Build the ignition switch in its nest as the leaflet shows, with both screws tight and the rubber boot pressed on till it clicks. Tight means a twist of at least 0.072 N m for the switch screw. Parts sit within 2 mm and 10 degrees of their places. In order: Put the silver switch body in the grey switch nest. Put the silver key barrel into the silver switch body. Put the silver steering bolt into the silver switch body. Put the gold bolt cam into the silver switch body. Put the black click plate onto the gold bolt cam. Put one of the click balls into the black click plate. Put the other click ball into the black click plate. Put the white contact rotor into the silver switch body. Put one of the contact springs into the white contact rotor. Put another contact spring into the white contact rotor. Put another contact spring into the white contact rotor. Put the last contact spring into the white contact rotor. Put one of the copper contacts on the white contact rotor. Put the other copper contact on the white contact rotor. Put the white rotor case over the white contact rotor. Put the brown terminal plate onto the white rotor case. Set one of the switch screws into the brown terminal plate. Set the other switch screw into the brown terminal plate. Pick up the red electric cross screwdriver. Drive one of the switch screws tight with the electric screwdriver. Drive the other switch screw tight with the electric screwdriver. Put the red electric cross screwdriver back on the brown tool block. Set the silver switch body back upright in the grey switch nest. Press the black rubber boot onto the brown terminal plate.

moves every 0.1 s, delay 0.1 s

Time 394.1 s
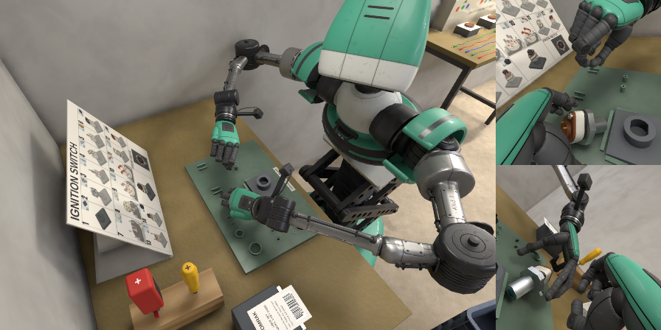C548 R480661388481580443522447419002t517534607i518560608m506543574r490540566l479539559e496642517 L496675371512586549594507466094t504503624i521395624m504393625r487393622l479461560e590626306

Li500501501
hold
Li500501501
L500499500i500499500
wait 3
L499494498
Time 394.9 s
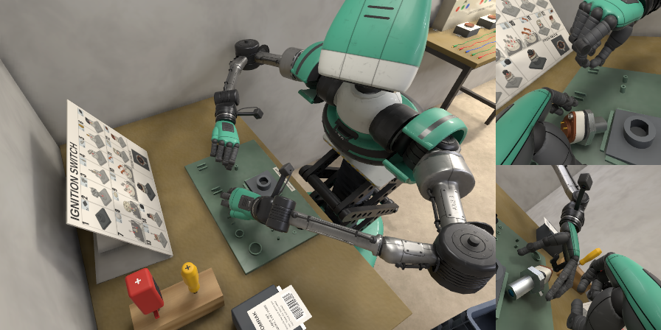C548 R480661388481580443522447419002t517534607i518560608m506543574r490540566l479539559e496642517 L496675371512586549594507466094t504503624i521394624m504393625r487393622l479461560e590626306

L498489494
L496487491501499499500
L495488490502498498500
L492488488503496497500
L489488486504494496500
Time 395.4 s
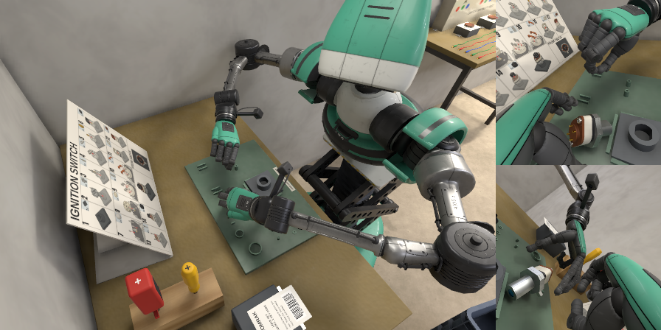C548 R480661388481580443522447419002t517534607i518560608m506543574r490540566l479539559e496642517 L494671368512585550594506467094t504503624i521394624m504393625r487393622l479461560e590625306

L490490487504494496500e496494502
L493492490504496497500e498497501
L496495495e498497501
L499499498501499499500e499501500
hold
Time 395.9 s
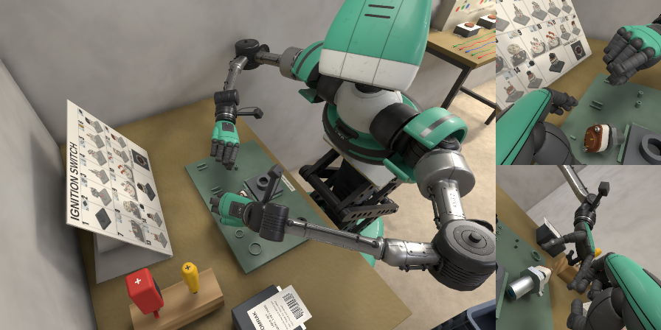C548 R480661388481580443522447418002t517534607i518560608m506543574r490540566l479539559e496641517 L490666363513581557597502474094t504503624i521394624m504393625r487393622l479461560e588624306

hold
hold
hold
Lt503502500r500508501
Lt507505500i501500500m501500500r500538497
Lt509508499i502500500r502562471
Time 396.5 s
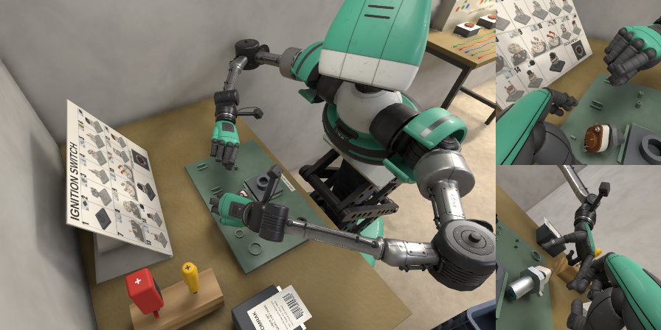C548 R480661388481580443522447419002t517534607i518560608m506543574r490540566l479539559e496641517 L490666362513581557597502475096t507506624i522394624m505393625r487409623l479461560e588624306

Lt508507499i502500500m502500500r503552450
Lr503524455
Lr501504477
Lr500501493
Lr500500498
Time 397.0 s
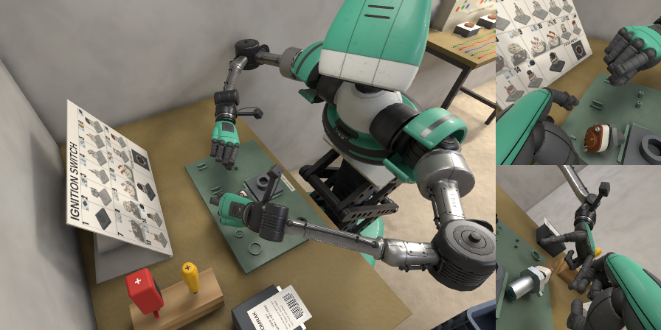C548 R480661388481580443522447419002t517534607i518560608m506543574r490540566l479539559e496641517 L490666362513581557597502475096t515513623i523394624m507393625r490460570l479461560e588624306

L500501502t500494501i500509501m500506500r500499496
L501505504t500489501i500515501m500511500
L502509507t500487501i500514500m500512500
L502510507t500489501i500511500m500512500
L501509507i500505500m500512500
